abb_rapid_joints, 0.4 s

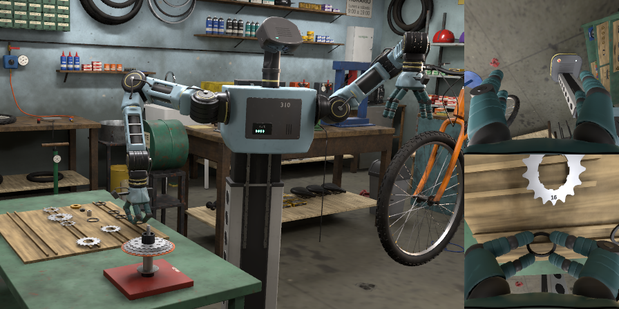R joints 65 130 -122 131 -115 42 -12, 118 -459 26, 0 1 -100, -94 -33 0, 19, tips 19 -17 109, 19 18 109, -19 18 110, -19 -17 109. L joints 11 128 10 107 133 -98 109, 352 368 444, 0 0 -100, 0 -100 0, 112, tips 19 66 131, 19 -66 131, -19 -66 131, -19 66 131. Torso joints 719. Base. Camera 1918 -508 595, -96 20 -17, 19 98 4
T_ROB_R: MoveAbsJ [65.4,130.3,-121.6,131.3,-115.0,42.3,-12.3], vmax, fine, tool0;
T_ROB_R: g_MoveTo 19.2;
T_ROB_R: Set_thumb [18.6,-17.3,109.4];
T_ROB_R: Set_index [18.6,18.1,109.4];
T_ROB_R: Set_middle [-18.6,18.0,109.6];
T_ROB_R: Set_ring [-18.6,-17.5,109.2];
T_ROB_L: MoveAbsJ [11.2,128.1,10.3,106.6,132.9,-98.3,109.5], vmax, fine, tool0;
T_ROB_L: g_MoveTo 111.7;
T_ROB_L: Set_thumb [18.6,66.1,131.1];
T_ROB_L: Set_index [18.6,-66.1,131.0];
T_ROB_L: Set_middle [-18.6,-66.1,131.0];
T_ROB_L: Set_ring [-18.6,66.1,131.1];
Set_torso [719.0];
Set_base [0.0,0.0,0.0];

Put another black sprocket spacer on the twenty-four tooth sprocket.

T_ROB_R: MoveAbsJ [64.6,131.6,-119.7,132.2,-113.4,43.1,-13.5], vmax, fine, tool0;
T_ROB_R: g_MoveTo 4.0;
T_ROB_R: Set_thumb [18.7,-14.6,107.2];
T_ROB_R: Set_index [18.6,13.6,106.6];
T_ROB_R: Set_middle [-18.6,13.2,106.8];
T_ROB_R: Set_ring [-18.6,-14.4,107.2];
Set_base [-0.1,-0.2,0.0];
